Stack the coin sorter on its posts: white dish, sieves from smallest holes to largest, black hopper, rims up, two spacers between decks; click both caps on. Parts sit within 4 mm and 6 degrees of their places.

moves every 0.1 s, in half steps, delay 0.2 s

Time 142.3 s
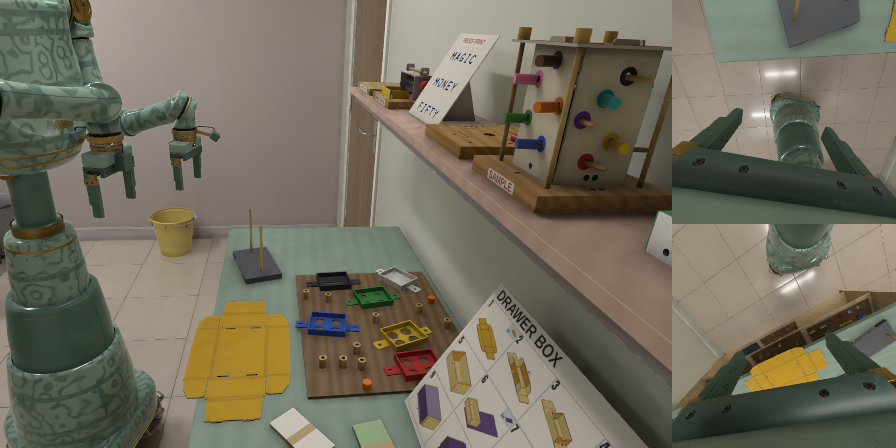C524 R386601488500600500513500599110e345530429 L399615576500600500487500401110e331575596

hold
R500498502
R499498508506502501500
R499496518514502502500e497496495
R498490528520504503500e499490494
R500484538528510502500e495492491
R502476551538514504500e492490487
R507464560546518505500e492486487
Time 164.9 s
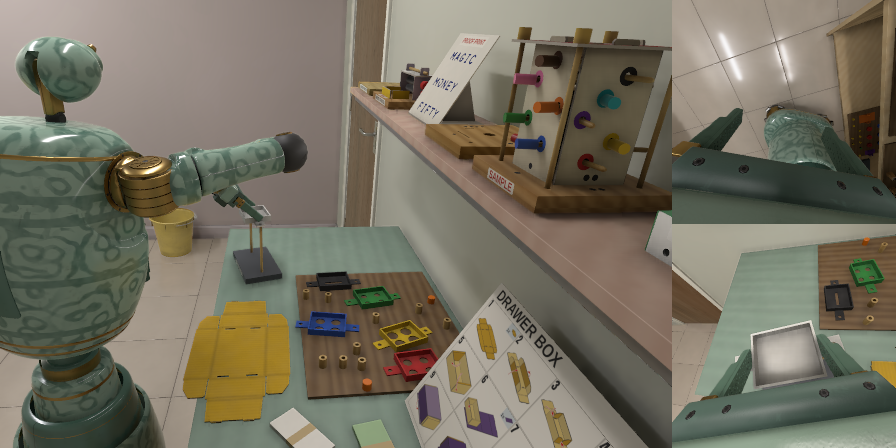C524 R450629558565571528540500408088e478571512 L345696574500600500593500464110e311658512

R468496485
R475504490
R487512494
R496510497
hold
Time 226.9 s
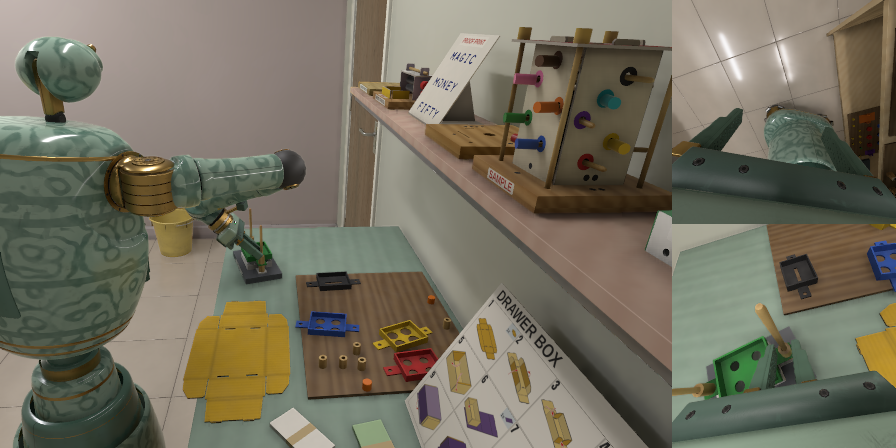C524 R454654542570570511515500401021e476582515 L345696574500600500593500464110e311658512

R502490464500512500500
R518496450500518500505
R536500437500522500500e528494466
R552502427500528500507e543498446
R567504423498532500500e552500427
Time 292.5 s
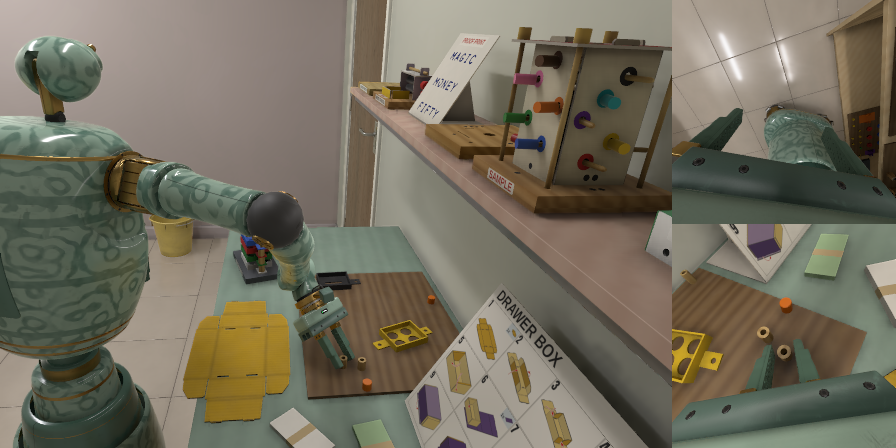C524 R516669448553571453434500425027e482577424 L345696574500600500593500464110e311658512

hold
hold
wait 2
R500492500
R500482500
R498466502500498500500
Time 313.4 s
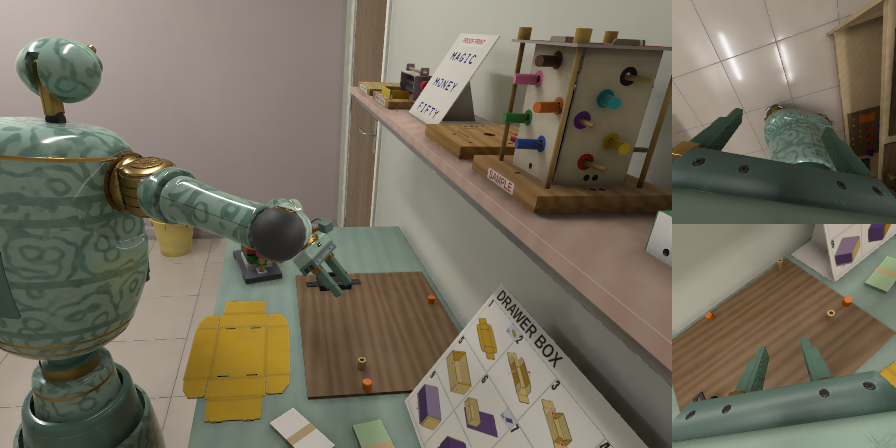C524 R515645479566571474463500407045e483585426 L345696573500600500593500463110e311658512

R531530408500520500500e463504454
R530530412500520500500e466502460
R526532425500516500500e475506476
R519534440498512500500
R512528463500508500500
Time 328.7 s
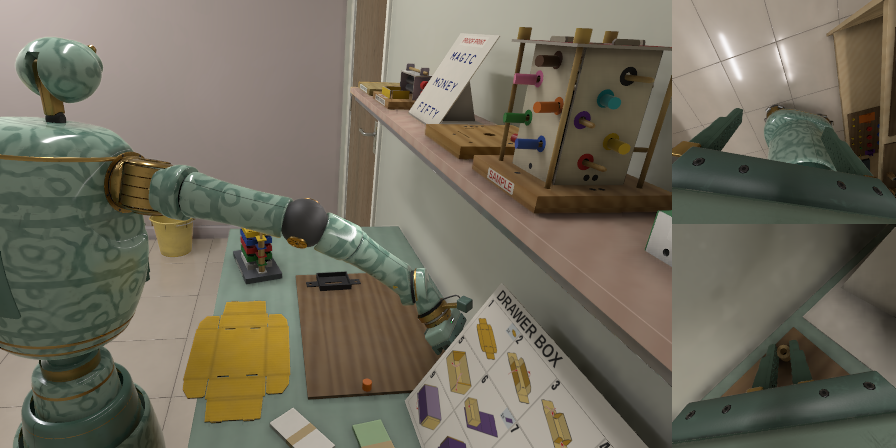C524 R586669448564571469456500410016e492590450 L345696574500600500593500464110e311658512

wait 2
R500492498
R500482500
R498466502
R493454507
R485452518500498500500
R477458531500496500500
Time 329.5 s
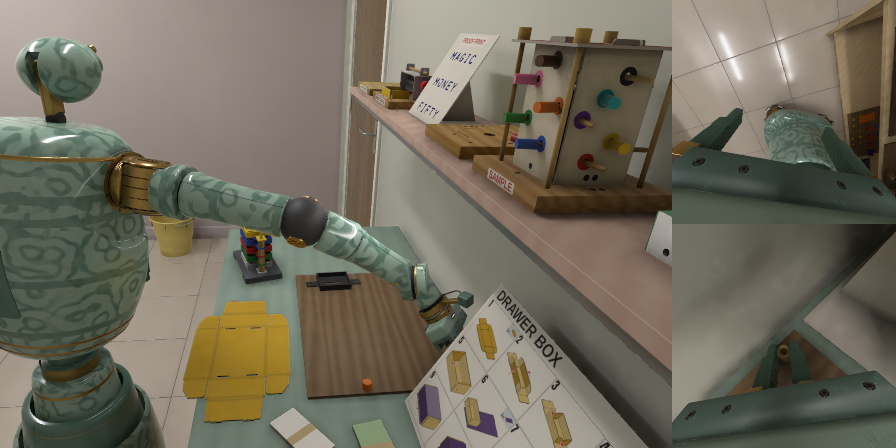C524 R586665448564571469456500410016e492587447 L345696574500600500593500464110e311658512

R464470549500494500500
R453478566500492500500
R445480576500490500500
R441480582500490500500
R439480581500490500500
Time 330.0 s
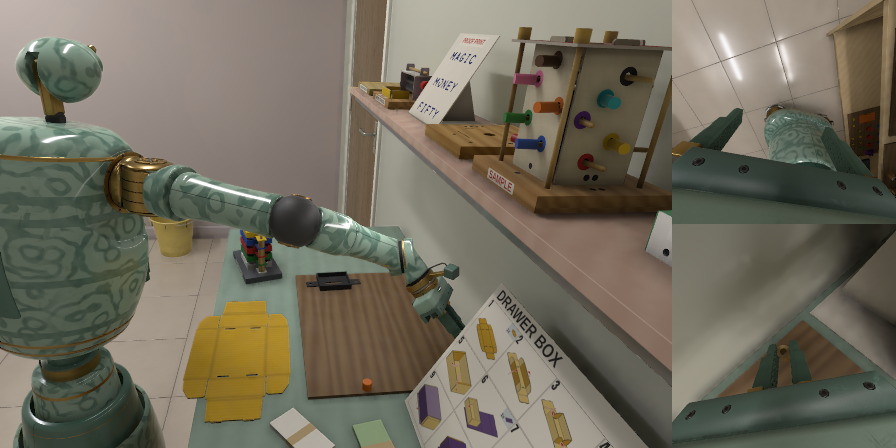C524 R578655459565570472461500408016e489583437 L345696574500600500593500464110e311658512

R438482583500490500500
R438482583500490502500
R438482583500490502500
R437482581500490502500
R433482579500490500500
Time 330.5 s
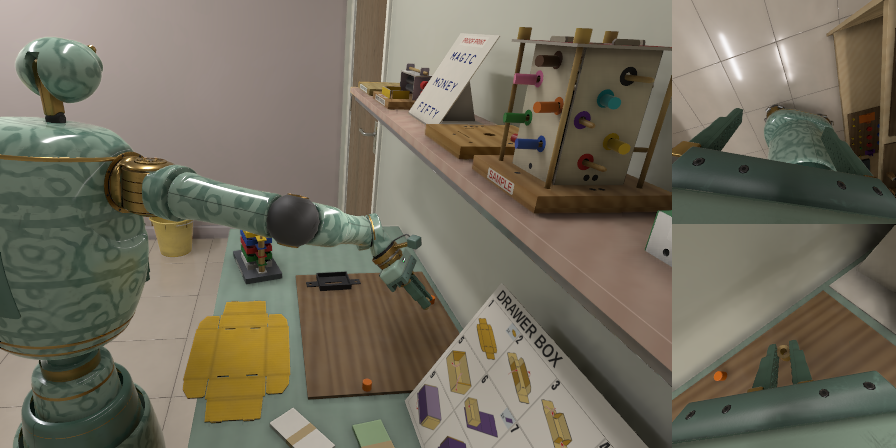C524 R561649482568570479470500405016e488582436 L345696574500600500593500464110e311658512

R431482576500488500500
R428482572500488502500
R423482565500490502500
R418480560500490500500
R414480555500490500500
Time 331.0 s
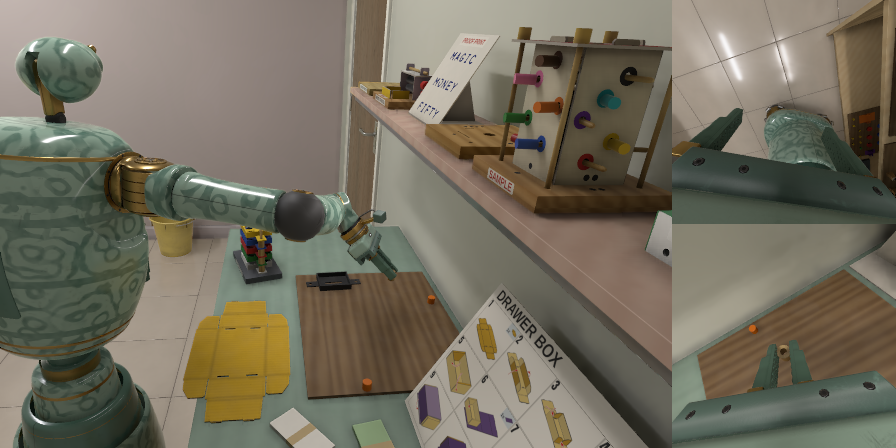C524 R543643503570570486480500402016e491582443 L345696574500600500593500464110e311658512

R413480551500490502500
R410480547500490502500e508498540
R407480540500490500500e507496546
R405480536500490500500e506494552
R406482534498490502500e505496559
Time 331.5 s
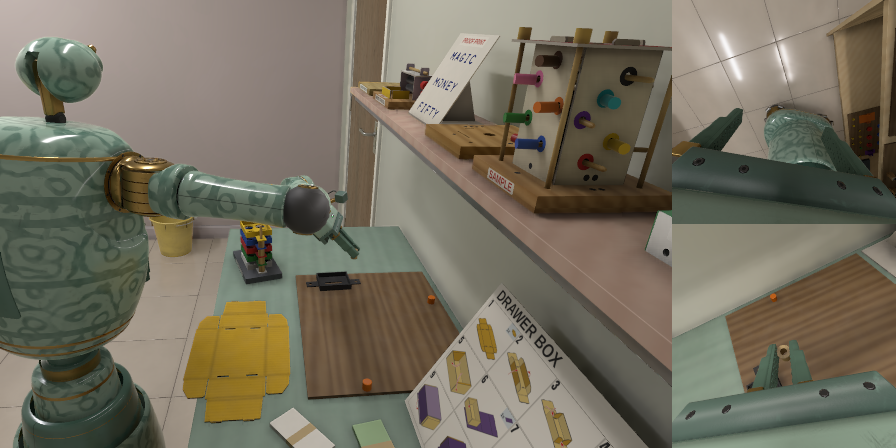C524 R519638518571570493490501400016e493583452 L345696574500600500593500464110e311658512

R406482534498490502500e504490567
R404482533500490502500
R404480533500492502500
R401480535500492502500e484458603
R401480535498490500500e475442609
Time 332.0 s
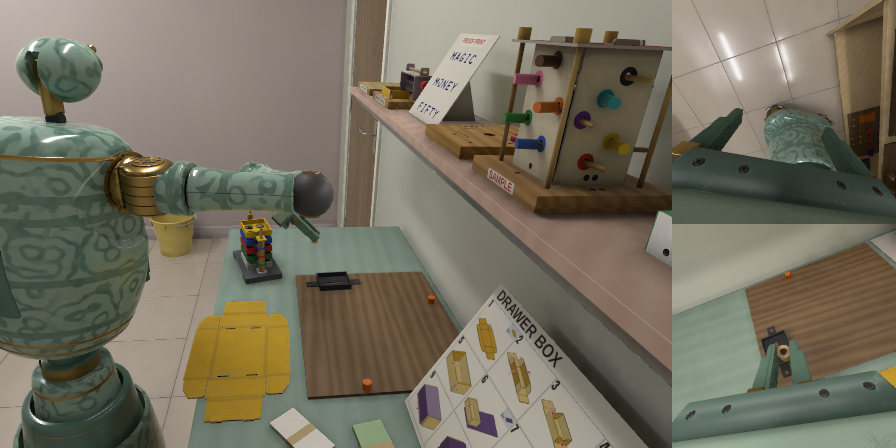C524 R496632527571570500500501400016e494580468 L345696574500600500593500464110e311658512

R404480532498490500500e465438606
R406482532500492502500
R408484530500492502500
R419492526498492502500
R436500522500494502500
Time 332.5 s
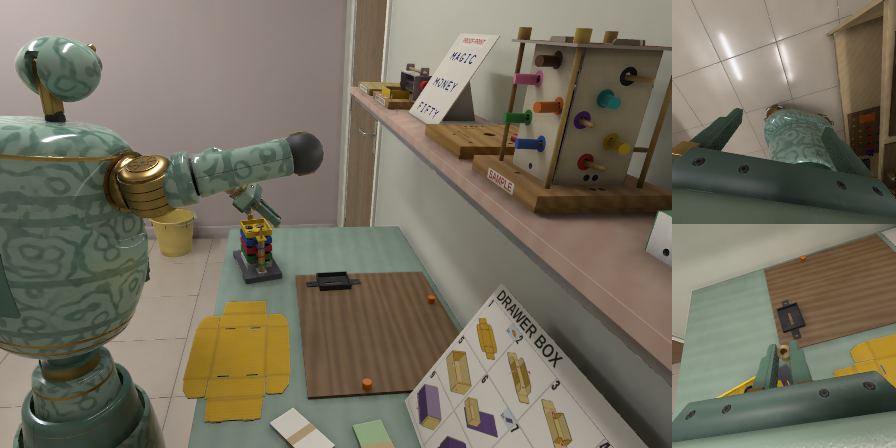C524 R467626537571570508510501401016e486566496 L345696574500600500593500464110e311658512

R459508514
R479514507500498502500
R491512503
hold
hold
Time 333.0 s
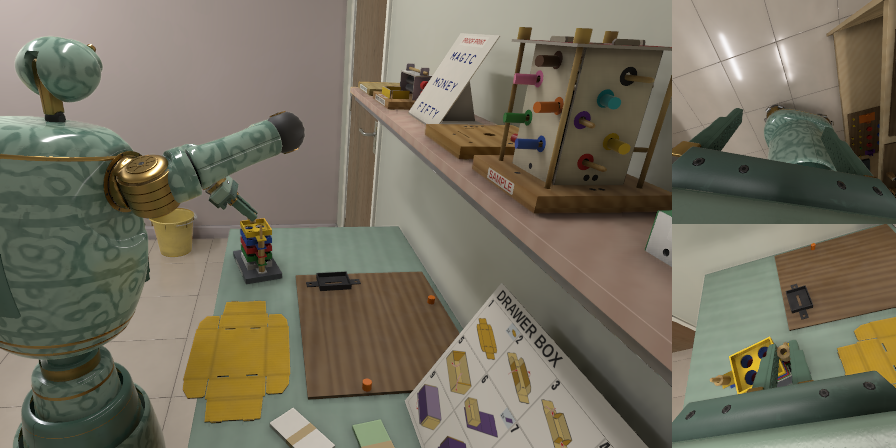C524 R452627542570570511515500401016e476561512 L345696574500600500593500464110e311658512

R498500498
hold
R500500500
R502500500
R510500500
R520500501
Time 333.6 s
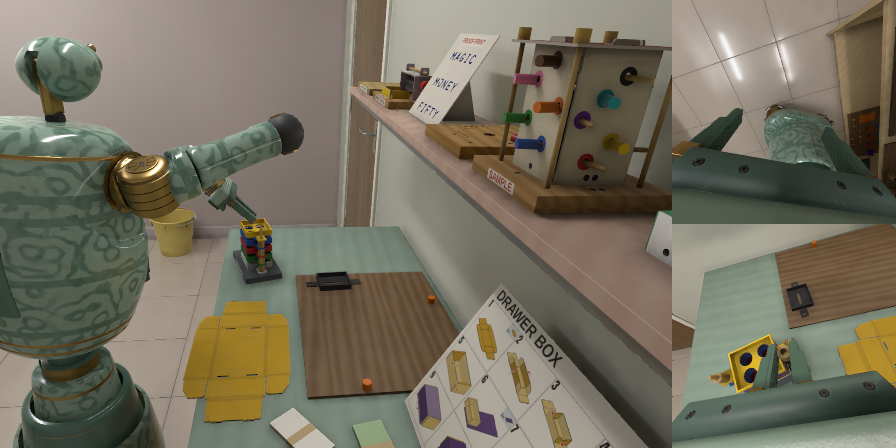C524 R451628542570571511515500401016e476561512 L345696574500600500593500464110e311658512

R526500502
R526502504
R516506502500500498500
R506508499e500500500
R500510500
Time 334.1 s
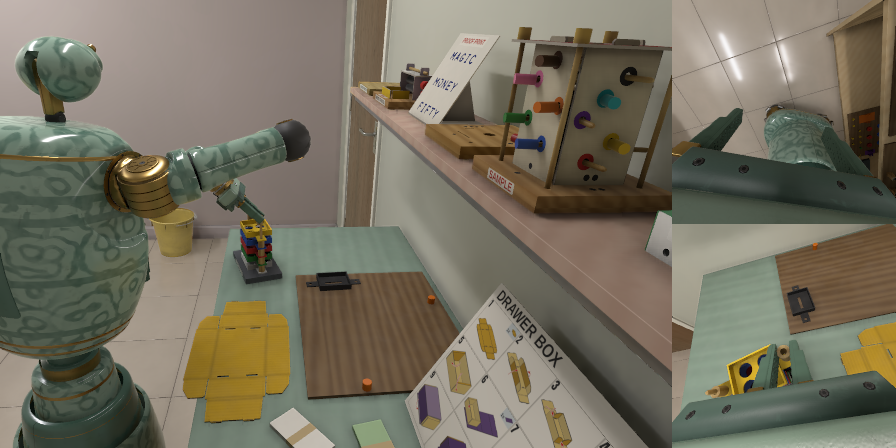C524 R457628543570571511515500401016e480564508 L345696574500600500593500464110e311658512

R498512500
R500508498
hold
hold
hold
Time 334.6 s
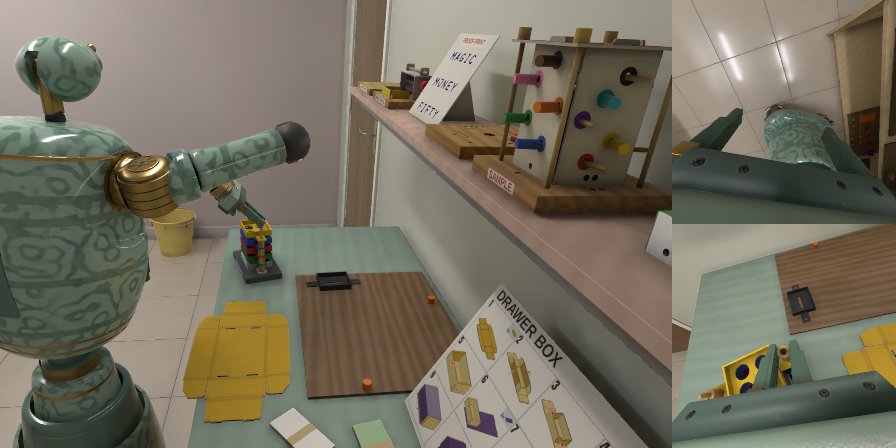C524 R458631543570570511515500401016e480565508 L345696574500600500593500464110e311658512

R498510500
R498522500
R500530500
R500534500
R500528500
R500518500500500500510
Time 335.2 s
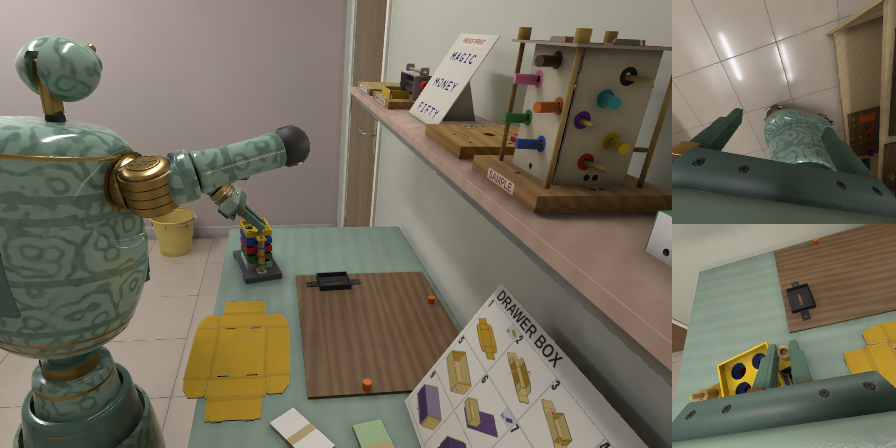C524 R457635543570570511515500401016e480568509 L345696574500600500593500464110e311658512

R500508498500500500505
hold
hold
hold
hold
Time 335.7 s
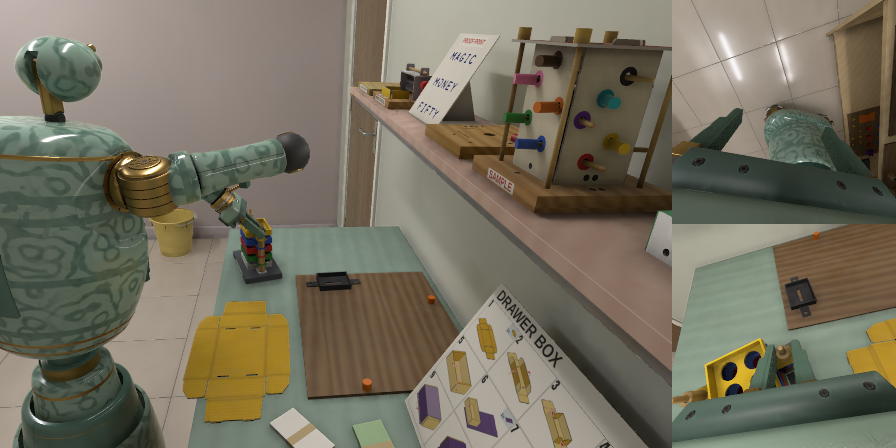C524 R458640543571570511515500401021e480572510 L345696574500600500593500464110e311658512

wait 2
R490486496
R479472495500500500503
R470462495500502500503
R468460495
R481466493500506500500
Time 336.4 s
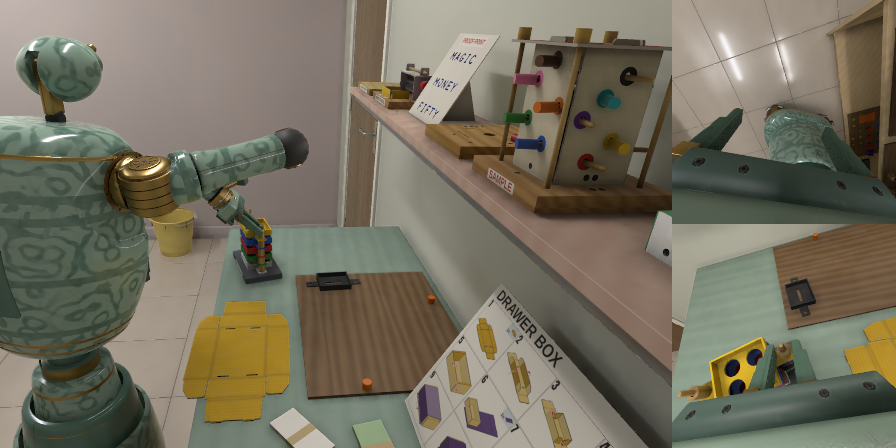C524 R455637542570570511515500401024e478568511 L345696574500600500593500464110e311658512

R499476494500512500504
R521488493500520502500e506490487
R540496492500526502504e518502476
R552500492500532500500e522504473
R558500493498534500504e520502475
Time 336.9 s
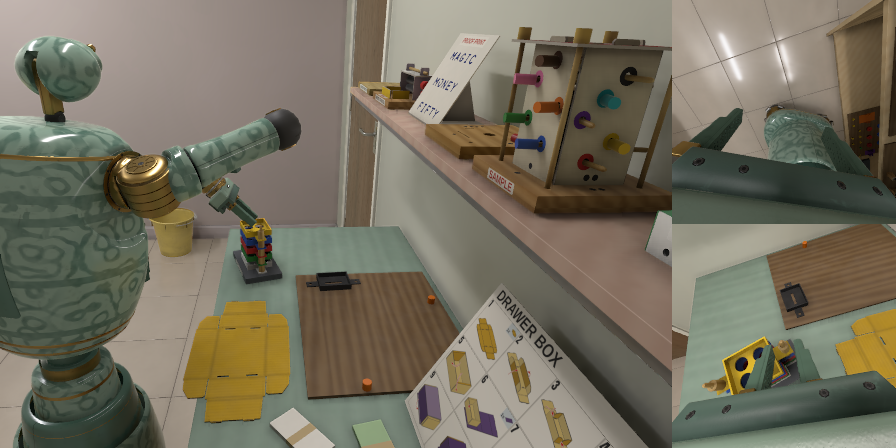C524 R453629541571570504506500400028e475559513 L345696574500600500593500464110e310658512

R560498493500536500500e518502473
R558498491500536498504e518502475
R558500491500536498500
R558502493500536500506
R556506493500536500500
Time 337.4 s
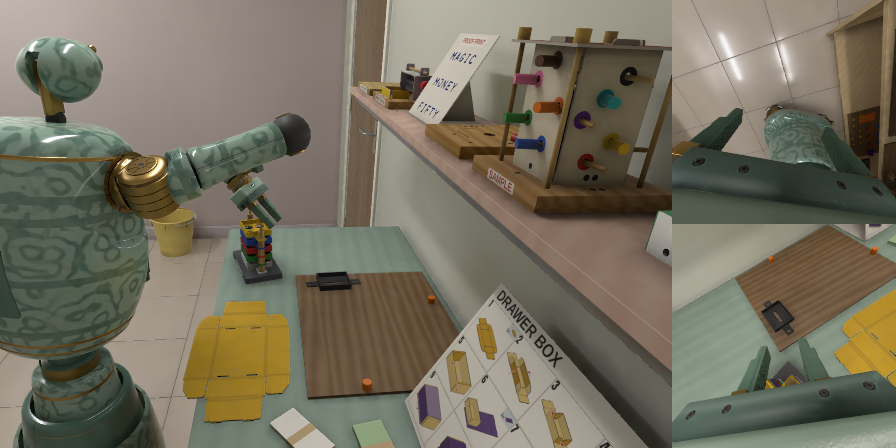C524 R469629539568570481473500404040e480560505 L345696574500600500593500464110e311658512

R554510492500534500506
R550516492500534500500
R548520493500536498509
R545522495500536498500
R544528493500536500510
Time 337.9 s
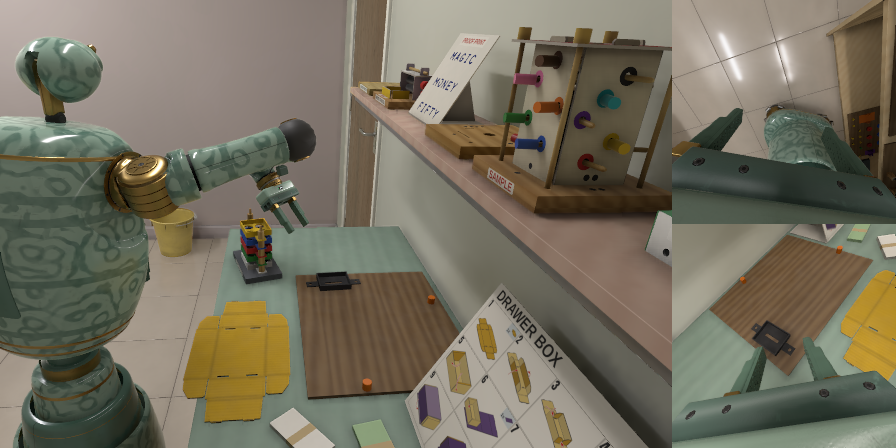C524 R483631537559570461445499417052e483563501 L345696574500600500593500464110e311658512

R542534492502534500500
R539538494502534498511
R537540496500534498500
R535542495500534500510
R535546495500536500500
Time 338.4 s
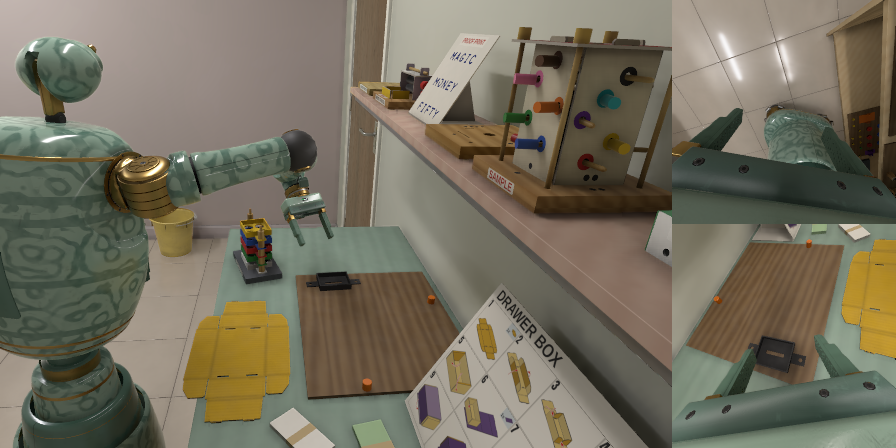C524 R496640535540570441417500444082e484569503 L345696574500600500593500464110e311658512

R535546495502534500508
R531546497502528500500e492558515
R523546497500524498500e488560514
R515540496500516498500e488546512
R506528499
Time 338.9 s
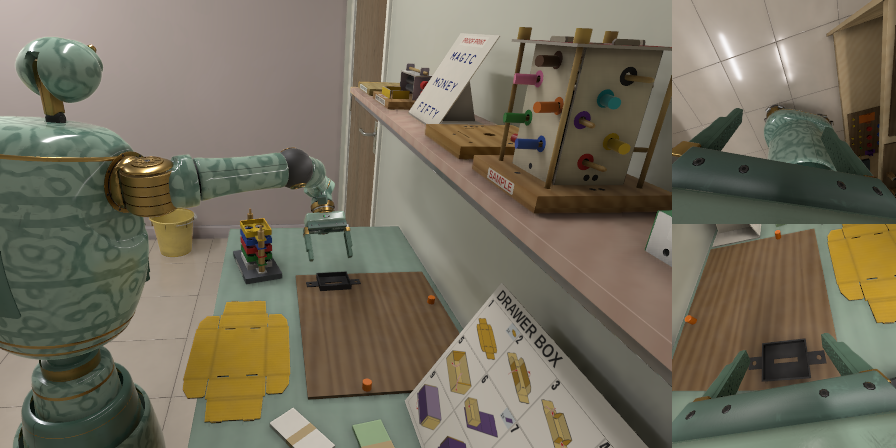C524 R506653535519570431404500473100e481582508 L345696574500600500593500464110e311658512

R502516500
R500506500500500500500
hold
hold
hold
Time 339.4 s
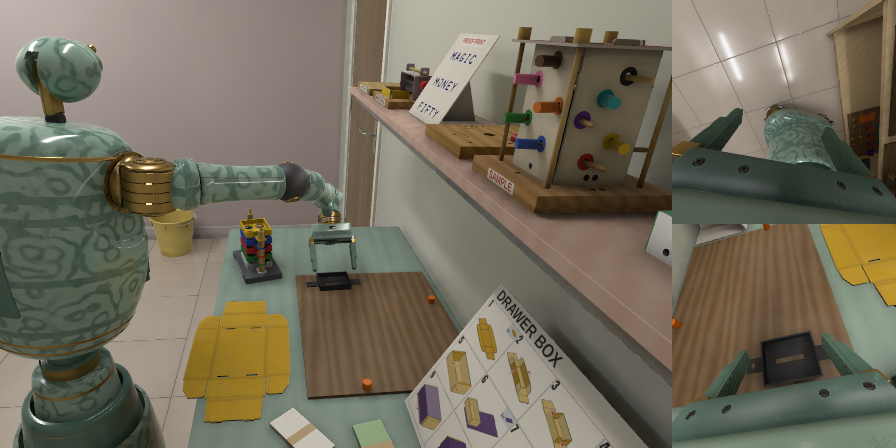C524 R508660534514570430402500481100e479590511 L345696574500600500593500464110e311658512

R500510498500500500497
R498524498500500500496
R498532498
R498534498502500500497
R500528500
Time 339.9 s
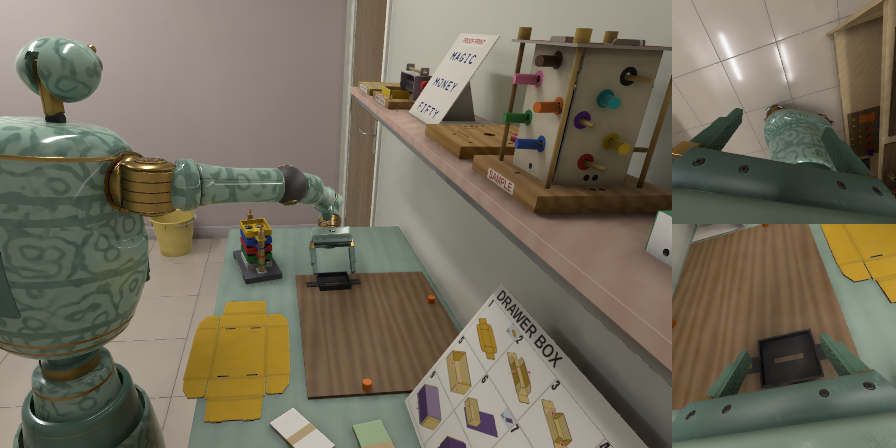C524 R508664534514570430402500481096e478592511 L345696574500600500593500464110e311658512

R500520500500500500497
R498510500
R500502500500498498497
hold
R500500498
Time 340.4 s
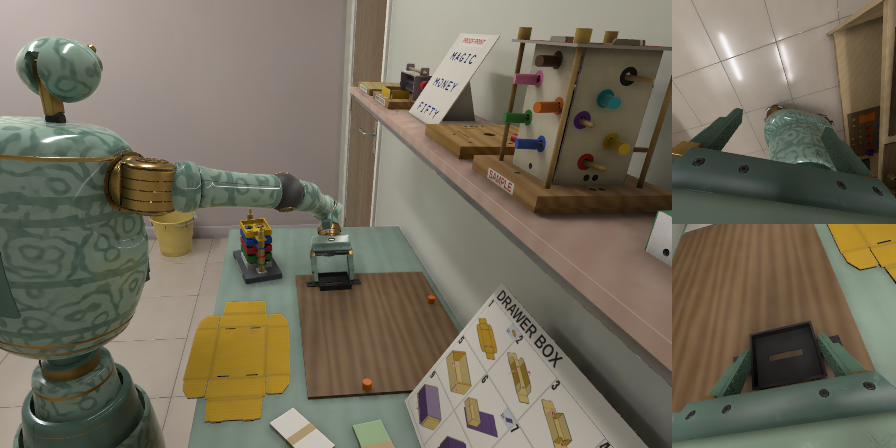C524 R508670534513570430402500481090e476597513 L345696574500600500593500464110e311658512

hold
hold
R500492498
R500482500
R498464500
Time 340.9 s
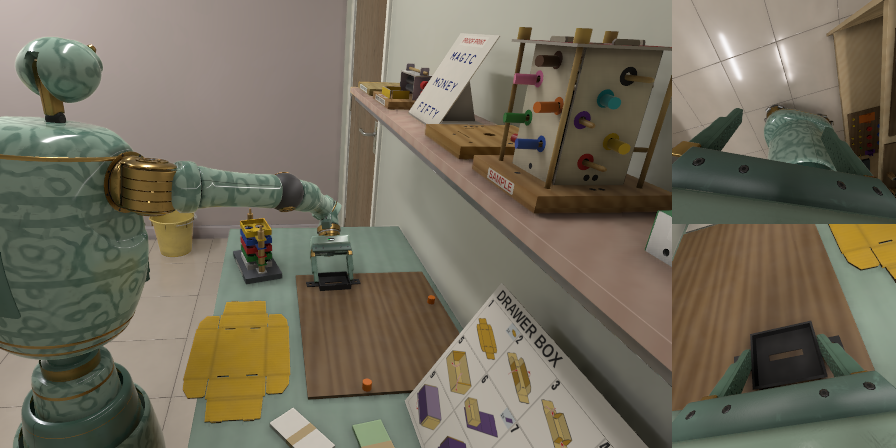C524 R508670534514570430402500480088e476597513 L345696574500600500593500464110e311658512

R496448499500498500500
R491444503500492502500
R485448504500484502500
R477454506500478500500
R470460508500472500500
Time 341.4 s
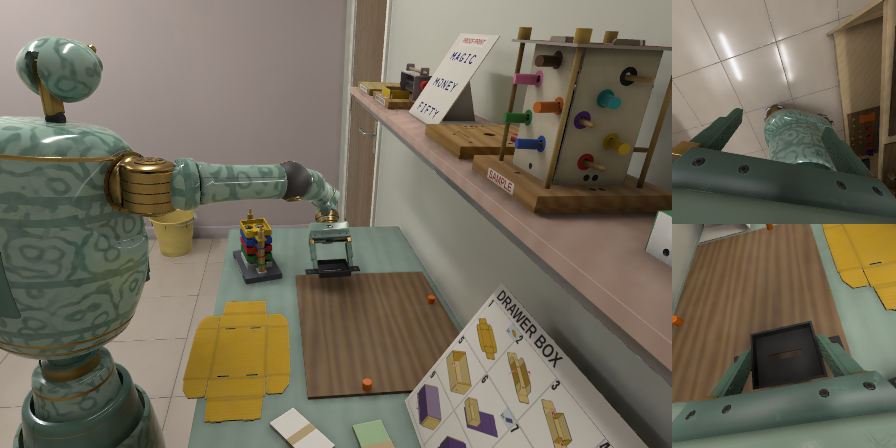C524 R506658534517570431403500475088e480589509 L345696574500600500593500464110e311658512

R468460509500468500500
R466456511500466500500
R464456511498466500500
R464456511498466500500
R466456513500466500500
